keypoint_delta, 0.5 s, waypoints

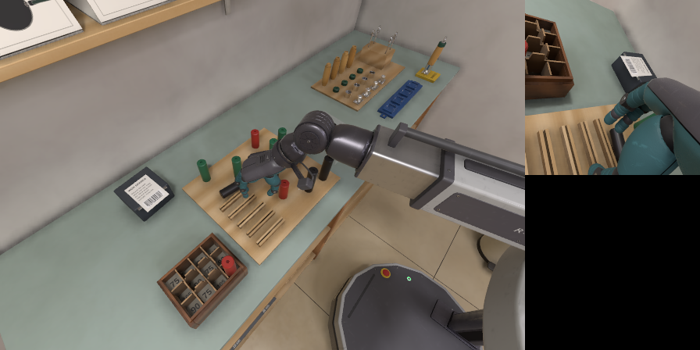R -14 531 331, 0 100 1, -100 0 4, 47, tips 15 17 122, 24 79 123, 6 79 123, -8 32 78, -18 32 70. Base. Camera 1538, 0 81 59, 100 0 0

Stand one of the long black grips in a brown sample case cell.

R552512632498499497507500502t500501500i500500500m500499500r500500499l500500500 B500500500
